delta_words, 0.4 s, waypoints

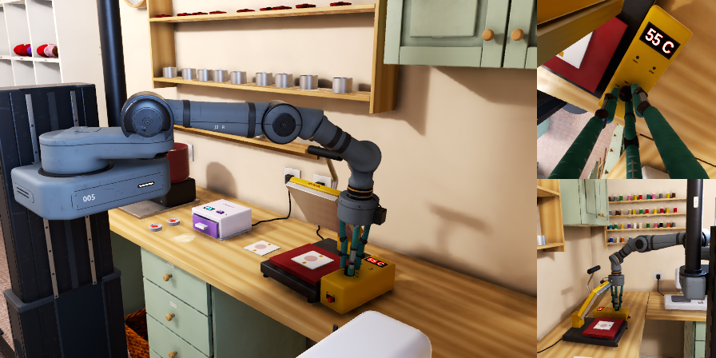R 215 569 1154, -5 100 7, 92 2 39, 28. Base. Camera 1459, 0 28 96, 100 0 0

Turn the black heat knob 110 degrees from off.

R away 1 tipaway 0 close 9 B500500500
